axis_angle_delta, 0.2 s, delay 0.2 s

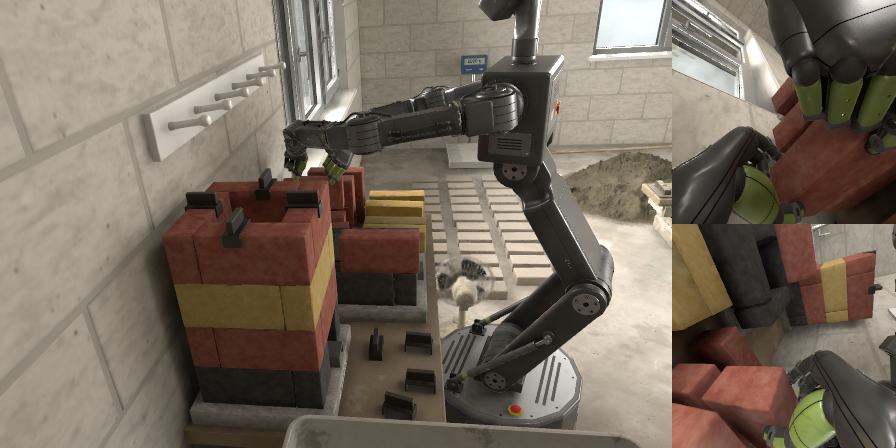R 579 133 216, 55 26 -80, -40 92 2, 31, tips 16 15 125, 15 78 125, 6 44 66, -10 40 59, -21 39 54. L 678 178 217, 24 11 -96, -40 92 1, 31, tips 16 -14 125, 14 -78 125, 6 -43 67, -10 -40 59, -21 -40 54. Base. Camera -201 1455 813, 45 -78 -44, -88 -47 -7

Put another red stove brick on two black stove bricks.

right position: -0.1 0.0 1.3; rotation: 0.11 -0.36 -0.93 0.5; gripper: 1.6; thumb: 0.2 3.1 -0.7; index: 0.3 -3.1 -0.8; middle: 0.0 0.1 -0.4; ring: 0.0 0.1 -0.2; little: 0.0 0.1 -0.2
left position: 0.0 0.0 1.3; rotation: -0.52 -0.72 0.46 0.2; gripper: 1.6; thumb: 0.1 -3.2 -0.8; index: 0.4 3.1 -0.8; middle: 0.0 0.0 -0.3; ring: 0.0 -0.1 -0.2; little: 0.0 -0.1 -0.2
base: 0.0 0.0 0.0
